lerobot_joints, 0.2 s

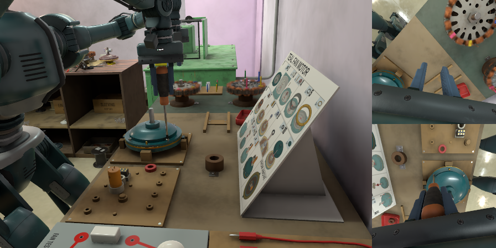R joints 131 5 -125 89 -45 68 138, 441 -3 188, 0 -1 -100, -97 -23 0, 29. L joints 98 71 -80 108 98 -105 -16, 407 349 196, 0 0 -100, 82 58 0, 30. Torso joints 334. Base. Camera 616 -747 386, -15 92 -36, 99 14 -5
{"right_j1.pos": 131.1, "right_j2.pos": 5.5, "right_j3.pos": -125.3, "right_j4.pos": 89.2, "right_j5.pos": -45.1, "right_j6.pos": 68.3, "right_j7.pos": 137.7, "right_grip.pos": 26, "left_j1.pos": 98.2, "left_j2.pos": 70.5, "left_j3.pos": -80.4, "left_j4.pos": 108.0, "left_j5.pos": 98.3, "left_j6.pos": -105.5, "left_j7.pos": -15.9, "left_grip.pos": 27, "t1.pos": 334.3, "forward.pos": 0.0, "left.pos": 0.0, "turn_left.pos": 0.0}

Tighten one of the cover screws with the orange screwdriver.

{"right_j1.pos": 132.8, "right_j2.pos": 4.2, "right_j3.pos": -127.7, "right_j4.pos": 89.1, "right_j5.pos": -42.1, "right_j6.pos": 67.0, "right_j7.pos": 150.3, "right_grip.pos": 0, "left_j1.pos": 98.2, "left_j2.pos": 70.4, "left_j3.pos": -80.4, "left_j4.pos": 107.9, "left_j5.pos": 98.3, "left_j6.pos": -105.6, "left_j7.pos": -15.9, "left_grip.pos": 27, "t1.pos": 334.0, "forward.pos": 0.0, "left.pos": 0.0, "turn_left.pos": 0.0}
